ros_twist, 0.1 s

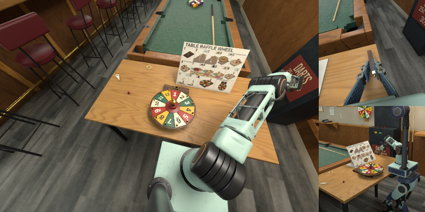R 725 -443 25, 66 1 -75, 3 -100 1, 15. Base. Camera -14 151 660, 50 12 -86, 24 -97 0

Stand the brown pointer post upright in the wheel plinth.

twist: {linear: {x: -0.006, y: 0.004, z: 0.064}, angular: {x: 0.00, y: 0.00, z: 0.00}}
gripper: {position: 0.000}
cmd_vel: {linear: {x: 0.000, y: 0.000}, angular: {z: 0.00}}
